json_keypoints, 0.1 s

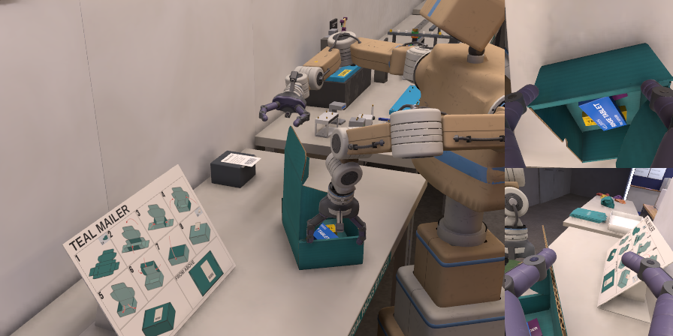R 468 -132 1138, 39 92 -9, 92 -38 12, 66, tips 0 -41 146, 0 41 146. L 378 76 891, -3 -31 -95, 98 -21 4, 104, tips 0 61 146, 0 -60 146. Base. Camera 762 1340 1662, -13 -91 -40, -99 16 -3
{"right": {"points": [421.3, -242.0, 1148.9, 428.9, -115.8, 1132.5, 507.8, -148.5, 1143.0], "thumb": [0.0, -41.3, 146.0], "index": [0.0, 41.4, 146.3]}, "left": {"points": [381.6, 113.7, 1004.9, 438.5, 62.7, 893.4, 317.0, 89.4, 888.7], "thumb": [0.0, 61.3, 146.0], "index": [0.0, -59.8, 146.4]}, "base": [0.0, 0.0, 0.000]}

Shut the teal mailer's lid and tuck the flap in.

{"right": {"points": [423.7, -242.4, 1148.6, 431.0, -116.1, 1132.2, 510.2, -148.9, 1142.7], "thumb": [0.0, -41.5, 146.0], "index": [0.0, 41.7, 146.5]}, "left": {"points": [381.4, 111.6, 1003.0, 427.7, 64.2, 888.8, 319.9, 86.8, 888.8], "thumb": [0.0, 46.8, 147.9], "index": [0.0, -59.7, 146.9]}}
